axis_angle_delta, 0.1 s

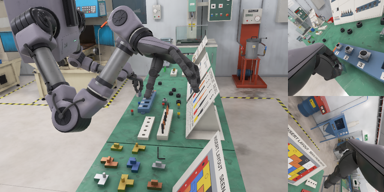R 483 -506 468, 2 -57 -82, 96 -23 19, 96, tips 15 -12 123, 26 105 124, 5 106 125, -16 106 122, -40 102 103. L 328 549 73, 0 0 -100, -62 -79 -1, 16, tips 15 -30 124, 22 -60 125, 5 -61 125, -12 -42 56, -28 -39 51. Base. Camera 444 -1020 666, -5 93 -38, 100 3 -6

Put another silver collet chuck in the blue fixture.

right position: 0.0 0.0 0.0; rotation: -0.97 -0.15 -0.17 0.1
left position: -1.1 -3.3 1.6; rotation: 0.00 0.00 -1.00 10.0; gripper: 0.1; thumb: 0.3 -2.0 -0.6; index: -0.1 1.2 -0.4; middle: 0.0 0.8 -0.3; ring: 0.0 -0.2 -0.1; little: 0.0 0.0 0.0
base: 0.0 0.0 0.0
